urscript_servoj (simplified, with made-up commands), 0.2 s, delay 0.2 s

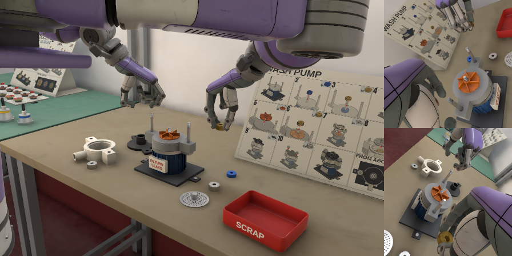R joints 95 48 -95 88 115 -54 -54, 484 -143 163, 0 0 -100, 15 99 0, 15, tips 14 31 124, 24 60 125, 6 62 125, -10 43 56. L joints 103 48 -108 112 67 -40 28, 453 81 161, 0 1 -100, -68 73 1, 22, tips 16 -21 106, 17 -71 107, 6 -44 74, -10 -41 66. Torso joints 521. Base. Camera -167 -525 416, 77 55 -33, 59 -81 3
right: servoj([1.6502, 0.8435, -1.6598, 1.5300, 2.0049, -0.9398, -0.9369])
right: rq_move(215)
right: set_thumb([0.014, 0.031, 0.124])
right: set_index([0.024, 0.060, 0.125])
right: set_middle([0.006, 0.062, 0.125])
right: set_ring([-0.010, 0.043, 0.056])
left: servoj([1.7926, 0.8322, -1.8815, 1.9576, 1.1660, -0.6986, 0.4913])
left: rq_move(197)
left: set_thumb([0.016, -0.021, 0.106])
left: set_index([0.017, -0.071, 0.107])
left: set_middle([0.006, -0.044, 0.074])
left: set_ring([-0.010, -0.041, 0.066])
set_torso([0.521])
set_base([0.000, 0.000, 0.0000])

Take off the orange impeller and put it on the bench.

right: servoj([1.6717, 0.9741, -1.9017, 1.7161, 1.4425, -0.5260, -0.0032])
right: rq_move(255)
right: set_thumb([0.016, 0.048, 0.118])
right: set_index([0.022, 0.051, 0.123])
right: set_middle([0.006, 0.053, 0.122])
left: servoj([1.6879, 0.5934, -1.8342, 1.8268, 0.9681, -0.7646, 0.7585])
left: set_thumb([0.017, -0.022, 0.106])
left: set_index([0.017, -0.072, 0.107])
left: set_middle([0.007, -0.044, 0.074])
left: set_ring([-0.010, -0.040, 0.067])
